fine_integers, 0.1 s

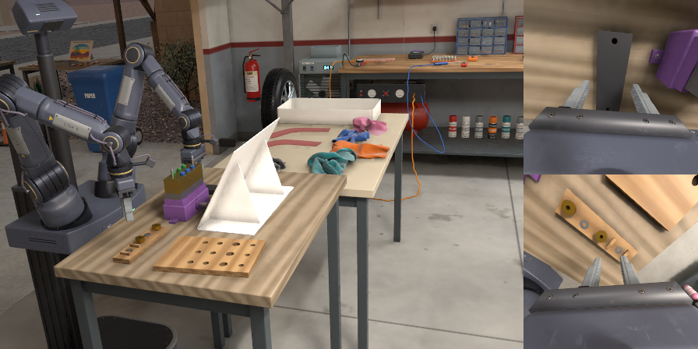R 400 -272 121, 0 1 -100, 71 -71 0, 33. L 363 227 51, 0 0 -100, 0 -100 0, 74. Base. Camera 1300 -1497 723, -34 88 -33, 94 34 -6
39999,-27210,12051,-28979,-12024,-54,3316,36254,22748,5145,-31405,-9,-34,7393,0,0,0

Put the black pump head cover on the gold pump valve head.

39887,-28062,11105,-29029,-12032,-26,3316,36266,22793,5153,-31411,-10,-33,7393,-3,-17,0
